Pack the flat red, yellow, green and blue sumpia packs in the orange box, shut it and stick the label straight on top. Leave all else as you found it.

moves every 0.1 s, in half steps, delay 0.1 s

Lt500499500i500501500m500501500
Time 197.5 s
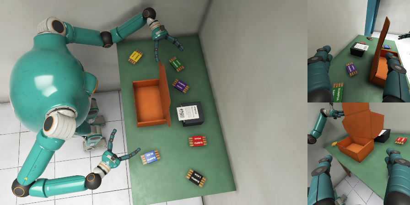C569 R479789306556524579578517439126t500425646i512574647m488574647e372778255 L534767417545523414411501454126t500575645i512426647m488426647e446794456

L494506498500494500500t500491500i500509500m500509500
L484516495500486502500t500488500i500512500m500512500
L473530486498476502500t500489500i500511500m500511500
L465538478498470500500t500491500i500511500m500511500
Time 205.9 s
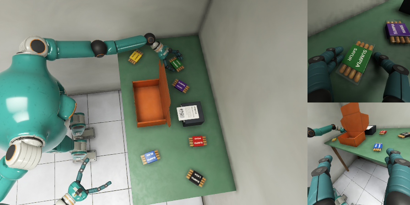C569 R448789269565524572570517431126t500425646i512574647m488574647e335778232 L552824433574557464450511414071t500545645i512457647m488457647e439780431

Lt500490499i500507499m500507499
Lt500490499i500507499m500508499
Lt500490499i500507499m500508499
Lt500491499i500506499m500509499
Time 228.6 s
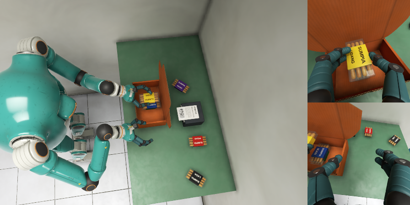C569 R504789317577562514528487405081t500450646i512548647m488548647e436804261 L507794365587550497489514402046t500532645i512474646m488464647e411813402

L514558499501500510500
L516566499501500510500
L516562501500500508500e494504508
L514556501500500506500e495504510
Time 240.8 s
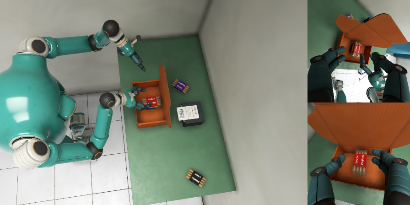C569 R504786363574560530532507406064t500459645i512540646m488540646e439805299 L498760395554576463530442424064t500541645i512460647m488460647e435779441

R517454475522512527500 L538462496473490516500e522454505
R519456475522512527500 L538464496475490517500e524462493
R519456475522510527500 L536466494475490517500e525468481
R520456473522510527500 L539472492473490518500
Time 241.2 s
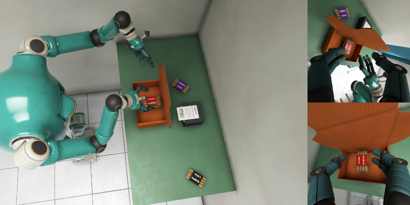C569 R508777358563569536521529407064t500459645i512540646m488540646e444799306 L506752394547574452544433440064t500541645i512460647m488460647e440769441

R519452475522510527500e539454512 L538480494473490516500
R519454475522510527500e560448459 L534498494479492513500
R520454473522510527500e568444428 L529508492485494509500
R520454471522510527500e556446435 L516506495492496506500
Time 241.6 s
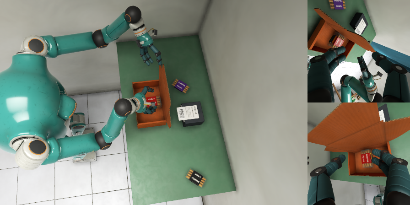C569 R512767352551574544505548412064t500459645i512540646m488540646e454789305 L514748392541570442556430456064t500541645i512460647m488460647e445765436

R518454473522510527500e543450452
R517454475522510527500e532452464 L500498500500500498500
R517458475522510527500e526458473
R519460477522510527500e521462479
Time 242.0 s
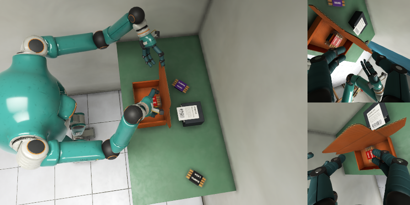C569 R516755346538575554484562424064t500459645i512540646m488540646e465775293 L516748392541569440558430459064t500541645i512460647m488460647e445765435

R519466479522510527500e517466481
R521470483523510525500e513472483
R521482487523510525500e508482492
R518496495517508521500
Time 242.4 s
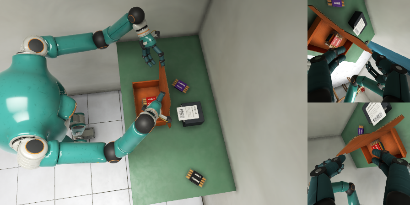C569 R520748342527572564465569437064t500459645i512540646m488540646e468769290 L516749391541569440558430459064t500541645i512460647m488460647e445765435

R514504503511506513500
R510504505508504508500
R506504502
hold
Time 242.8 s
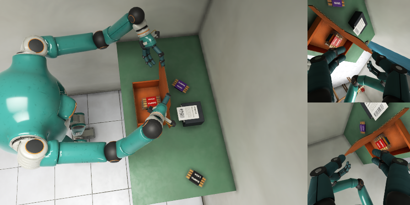C569 R523748342522569569455570444064t500459645i512540646m488540646e468769291 L516749391541569440558430459064t500541645i512460647m488460647e445765435

R500502500500500500500
hold
hold
R517512513 L521510489
R535526526 L539522478
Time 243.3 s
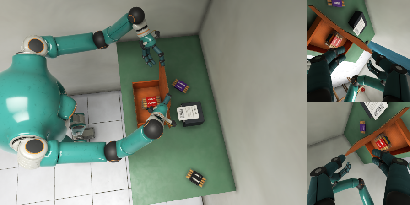C569 R523749342522569569455570445064t500459645i512540646m488540646e468769291 L516749391541569440558430459064t500541645i512460647m488460647e445765435

R533538524 L537536478
R519542513 L521544487
R508544506 L508546494
R502540502500498498500 L504540498500502498500
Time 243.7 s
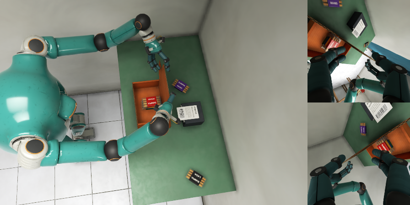C569 R529758347522569569455570444064t500459645i512540646m488540646e467772292 L523757387540569440558430459064t500541645i512460647m488460647e445769431

R502526498499488490500 L502526502502512492500
R500512494499478482500t500501500i500499500m500499500 L498512504507524484500m500501500
R490506493501474476500 L490506503507526476500
R480508493504476474500 L480508501506524474500t500499500i500501500
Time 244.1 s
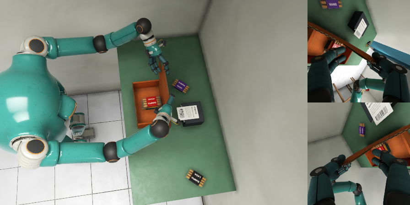C569 R529762346521568571466573441064t500459645i512540646m488540646e466775291 L523762388539568438550427453064t500541645i512460647m488460647e444770432

R474510494504480472500t500504500i500497500m500497500 L472512500504520472500t500495500i500503500m500503500
R472514494502482470500t500508500i500495500m500495500 L472514498504518470500t500492499i500506499m500505499
R476518495502484468500i500495500m500494500 L476518499508518470500t500489499i500507499m500507499
R480518495500484468500t500507499i500495499m500495499 L480518499510516469500t500490499i500507499m500507499
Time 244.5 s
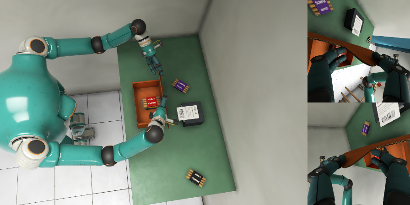C569 R524764345523561576492579439059t500461645i512537646m488538647e462782287 L518764387543561433525421444059t500539645i512463647m488462647e439778435

R484520497494484468500t500504500i500498500m500498500 L482518499514516469500t500495500i500503500m500503500
R486520497490484467500t500501500 L486520499518516471500t500498500i500501500m500500501
R492522496486486469500i500502501m500502500 L492524502523514475500t500499500i500499501m500498501
R498524496482488471500t500499500i500503501m500502500 L496526502527512478500t500500501i500497501m500497500
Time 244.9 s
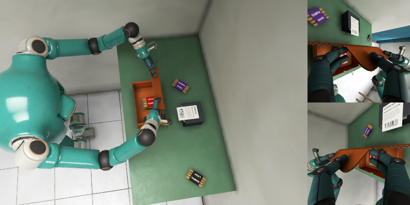C569 R520767344529558577518575437052t500464645i512532646m488534646e457789283 L514767387548557434500424435051t500536645i512467646m488467646e433785438

R504522498478492473500i500504501 L502524504529508480500
R506520498473498474500m500502500 L506522504533504484500t500499500m500498500
R506512496471502478500t500503500i500499500m500498500 L506516502535498488500t500496499i500501500m500501500
R506506498469506482500i500498500 L504508502537494490500
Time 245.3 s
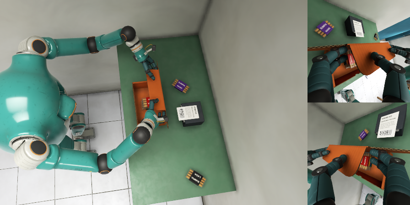C569 R520772343538564567538556426057t500462645i512536647m488536646e456790279 L514771388555564445484444419056t500539646i512465647m488465646e431784441

R504500498469512484500t500502500i500499500m500499500 L504502504536488494500t500497500i500501500m500501500
R502498498469514484500t500499500i500503500m500503500 L504500504534486496500t500500501i500497500m500497500
R504496498469508484500t500497500i500505500m500505500 L504498504534490494500t500502500i500495500m500495500
R506496498469502484500i500505500 L504498504536498494500t500502500i500494500m500495500
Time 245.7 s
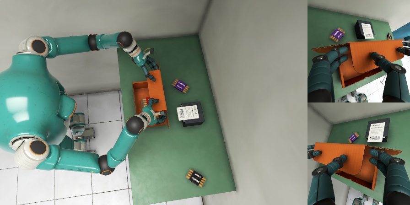C569 R521772342549571550537535414055t500462645i512534647m488535646e458787278 L514771389561571464487464408056t500539646i512466647m488465646e433781442

R506492500469494484500t500497500i500505500m500505500 L506496502536506494500t500502499i500495500m500496500
R508492500469488484500t500496500i500506500m500504500 L510494503535512492500t500503500i500494500m500495500
R510492501473484482500t500495500i500505500m500505500 L510494505533516492500t500504500i500494500
R508494500475482485500t500495500i500504500 L510496505533516492500t500504500i500495500m500495500
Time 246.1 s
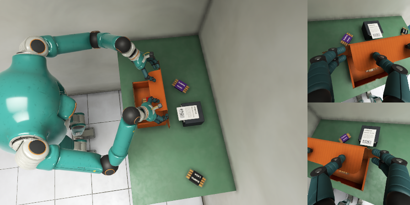C569 R522771341557574535543509410065t500458645i512540647m488540646e462781277 L515770390564574480482490402066t500543645i512460647m488460646e437774442

R508494500477480487500t500494500i500504500m500504500 L510496505528518494500t500504500i500496500m500496500
R510494501480480491500t500493500i500504500m500504500 L512498505522518497500t500505500i500496500m500495500
R512498501490482497500t500493500i500505500m500505500 L514500505512516501500t500504500i500496500m500496500
R514502501498482504500t500494500i500505500m500505500 L514504505504518506500t500504500i500496500m500495500
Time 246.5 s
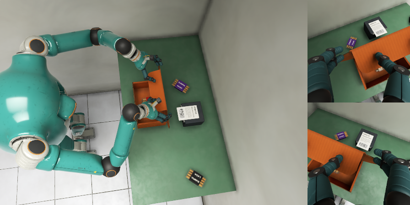C569 R524769341560574531556489418076t500451645i512545647m488544646e464777275 L517769391566574486469510406078t500550645i512455647m488455647e438770444

R514506499503482510500t500494499i500505500m500505500 L514508507495520510500t500504500i500496500m500496500
R514508499509480515500i500504500m500504500 L516512507487520511500i500496500m500496500
R512514499515482521500 L514516507481516515500
R510516499517490525500t500502500i500501500m500501500 L508520504477510521500t500499501i500499500m500499500
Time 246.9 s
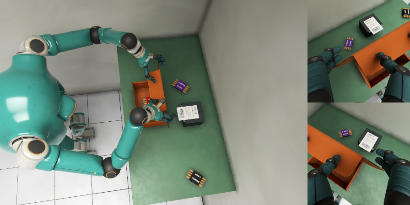C569 R527770341549577540568495427089t500444645i512550647m488550646e465775274 L519770392558577474454505411088t500555645i512450647m488450647e438769445

R504516498516500527500t500504501e502498502 L504520504477500523500t500497501
R498514498513508525500t500507501i500497500m500498500 L500516504481490521500t500494501i500503500m500503500e500500498
R494508494509518515500t500508501m500497500 L492512504487480511500t500491500
R488506493508524504500t500513500i500493500m500493500 L488510503492474504500t500486500i500507500m500507500
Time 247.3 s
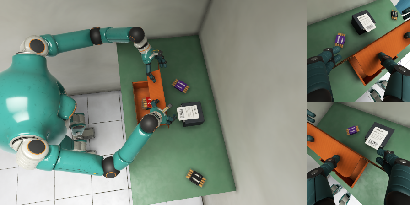C569 R527773341533579551568517429088t500445645i512551647m488551646e465775274 L520773392546579460454483413089t500555645i512449647m488449647e439769444

R484512495516524503500t500520499i500488500m500487500 L486514501486474499500t500479499i500512500m500512500
R486516497524522503500t500527497i500482499m500481499 L486518501476476497500t500471497i500518499m500519499
R490518497526520504500 L488520499472480496500t500474497i500515499m500518499
R492516498526518504500t500524495i500482497m500477497 L490518497474482496500t500477496i500515498m500520498
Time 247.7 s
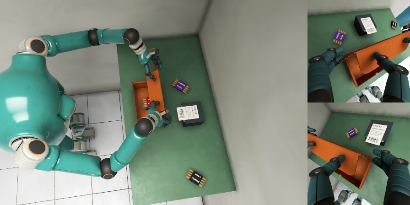C569 R524775340540574554554528421064t500460645i512539647m488543646e460783273 L517774392553574459469472409066t500541645i512461647m488456646e434776446

R492516502524514503500t500516497i500489498m500481498 L492518496476484497500t500482497i500512498m500521498
R492514506520510501500t500508499i500496499m500489499 L496518494478488497500t500492498i500505499m500512499
R494512508520508501500t500497501i500505501m500501501 L496516492480492499500t500502501i500497501m500499501
R496512508520506501500t500496501i500504502 L497516490480494497500t500503501i500498501m500496501
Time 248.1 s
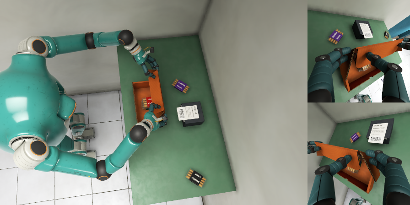C569 R522776340545564562546542422036t500475643i512524644m488532645e454791272 L515775392561564453477458412037t500526643i512474645m488468646e427785446

R495512510522504499500t500494501i500504501m500505501 L497514488478496495500t500504501i500497501m500495501
R493510510522502497500t500497501i500501501m500501500 L497512488478498495500i500500501m500499500
R493510512520498497500t500497501i500502500m500501500 L499512484480500495500t500503500i500499500m500499500
R495510512518498499500t500497501m500499500 L501512484482502495500t500503501
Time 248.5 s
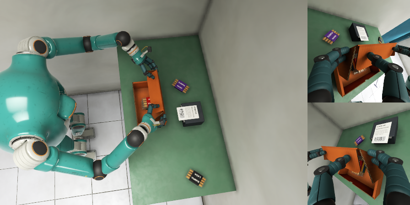C569 R521777341548552570544555429047t500471644i512529646m488540646e446800273 L513776391566552446477446419047t500529644i512469646m488460646e420793444

R497508510512498499500 L501512484486502497500t500503501
R500508508508498500500t500498500m500497500 Lt500503501
Rt500498500m500496500 L503510484494502502500i500504500m500503501
Rm500495501 Lt500500501i500502501
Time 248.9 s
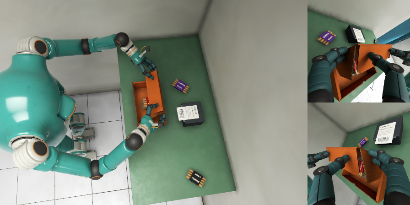C569 R520778341548546574545560433051t500468644i512531646m488541646e444802274 L513777391567547443475442423052t500531644i512466646m488458646e418795443

Lt500495500i500504500m500505500
Rm500494501 Lm500505500
Rt500500501m500497500 Li500506500
Rt500504500i500497500m500496500 Lt500497500i500505500
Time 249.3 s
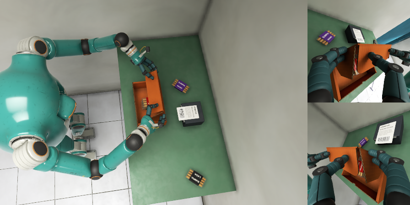C569 R520778341548546574545560433051t500467644i512531646m488540646e444802274 L513777390568546442475441423052t500530645i512465646m488458646e418796443

R499504510
R495506510496496500500t500501500i500498500m500498500 L499512484502504504500t500499500i500503500m500502500
R487508511488492499500t500499500i500500499m500500501 L493514482510510507500t500501500i500499500m500499500
R479512513486490493500t500497500i500501500m500501500 L485518479514510501500t500502500i500499500m500498500
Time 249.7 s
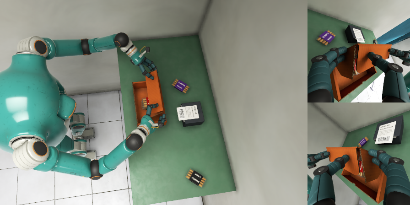C569 R519778341548548573546557432050t500469644i512531646m488541646e445801273 L512777390567548443474443422052t500530645i512464646m488457646e419794444

R473516510489494483500t500496500i500501500m500501500 L479522479513506491500t500503500i500499500
R470522506495498476500 L475528481509502480500
R472524506500498472500 L475530483508502474500
R472526506500498470500 L477532483508502472500i500503501
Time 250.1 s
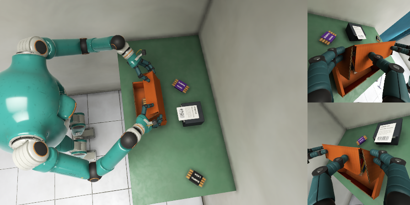C569 R515780342552547571553547430057t500465644i512534646m488544646e440804271 L508779389569547446468453418058t500532644i512460646m488454646e414797445

R472528504500498468500m500497500 L477532483508502470500t500500501i500503501m500503501
R472530506498500468500i500495500 L475534485510500471500t500496500i500507500m500505501
R471532508498502470500t500502501i500497501 L477532487510496473500t500495500i500510500
R473534508496504472500t500505500i500494500m500495500 L479530487509496475500
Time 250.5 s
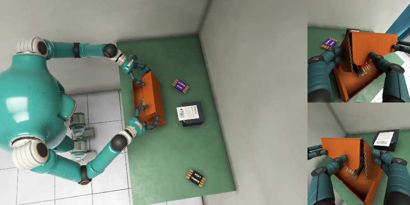C569 R510785341563534570563531429060t500464644i512538646m488545646e426812268 L503785387579534449459469414062t500533645i512455647m488453646e401806443

R475534509496506472500i500492499 L481532487511494475500
R477534509496506474500i500490499 L481532487511492475500i500508500
R481538509495506476500i500492499 L483532487511494477500m500504500
R485530509497506482500t500502500 L489524489507496482500t500509501m500508500
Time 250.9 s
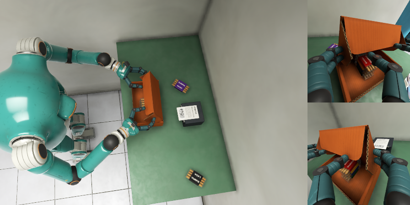C569 R505790341572521566564514425059t500466645i512541647m488545646e411818268 L499790386588522457459485410057t500529645i512455647m488455647e388813438

R489516509499502490500t500501500 L494516492503498490500i500510500m500510500
Rt500493501i500496500m500493501 Li500512500m500511500
R498508508500498500500i500495500m500491501 Li500513500m500511500
Rt500494501i500494500m500490501 Li500514499m500512499
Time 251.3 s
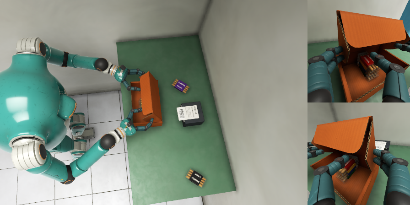C569 R504793341576515563563507422057t500468645i512541647m488543646e404820269 L497793385591515460461494408063t500537646i512456647m488457647e382816434

Ri500493500m500492500 L500504494i500512499m500510499
Lm500504499
Lm500497500
R498500504i500495499 Lm500495500
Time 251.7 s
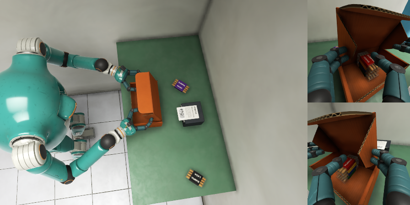C569 R503794342576515563563507422058t500462646i512537647m488536647e404820269 L497793384590515460460493408053t500538646i512466646m488469646e382816434

L500502498500500500500i500504500m500495501
Rm500498499 Li500503499
Li500502499
Ri500497500m500500499 Lm500499500
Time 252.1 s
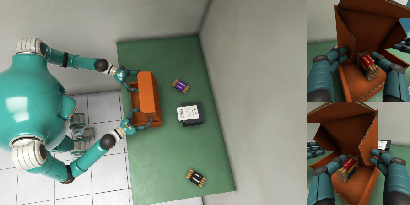C569 R503794342576515563563507422056t500462646i512536646m488534647e404820269 L497793384590515460461493408056t500538646i512467647m488464647e382816434

R498502504500500498500i500498500 L500504500500500498500i500501500
R494508504500500492500m500501500 L496508500500500494500i500501500
R490514503501498488500 L492514498501500488500i500500501
R488520501501498484500m500501501 L488520497501500484500
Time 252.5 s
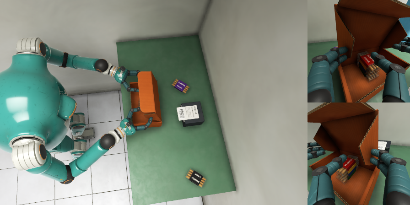C569 R503795342577512563563505422057t500462646i512537647m488535646e401820268 L497794384591512460460494408056t500538646i512466646m488463647e379816434

R488520501503500480500 L488524497501500482500i500499500
R488524501503500480500i500498500m500501500 L490526499503500480500
R490522499501500482500 L490524499503500480500
R494518500501500484500 L494520500501500484500
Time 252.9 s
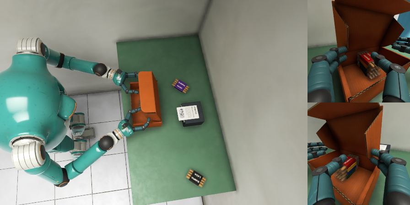C569 R500798342577502563563498423058t500462646i512537647m488537647e397820265 L494798384592501460460501408058t500538646i512463647m488463647e374817433

R496514502501500488500 L496514498501502488500
R496510500500500492500 L498510500500502492500
R498506500 L498506502500500496500i500500501
Li500499500
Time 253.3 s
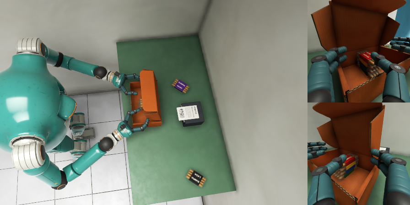C569 R499801342577494563563492422058t500462646i512537647m488537646e395820262 L493801384591492460460505408057t500538646i512464646m488463647e371816435

hold
hold
hold
Ri500498500
R500500502
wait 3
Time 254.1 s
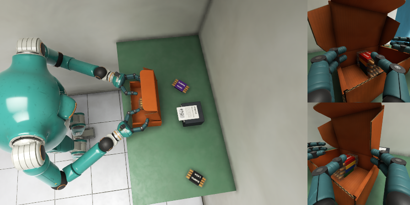C569 R499801342577494563563492422058t500462646i512537647m488537646e395820263 L493802384591492460460505408058t500538646i512463646m488463647e371816435

R476482495495492512500 L474476496503494512500
R455462487489486525500 L450452495506488526500e461520442
R453450481486482527500e525480445 L462436502506490532500e500514458
R465446480488480527500i500501500e554470437 L489430511502496534500e559504491
